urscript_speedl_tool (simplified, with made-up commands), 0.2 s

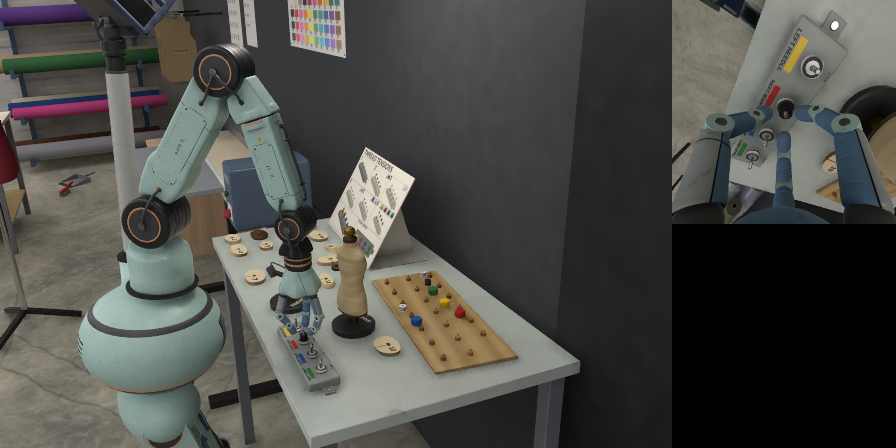R -109 715 1241, 0 100 0, 94 1 34, 31, tips 0 -23 147, 20 12 146, -20 12 146. Base. Camera 782, -2 35 94, 100 5 0

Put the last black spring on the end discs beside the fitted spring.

speedl(in_tool([-0.086, 0.055, -0.070, 0.00, 0.00, 0.00]), a=5)
rq_move(199)
set_thumb([0.000, 0.000, 0.000])
set_index([0.000, 0.000, 0.000])
set_middle([0.000, 0.000, 0.000])
set_base([0.000, 0.000, 0.00])
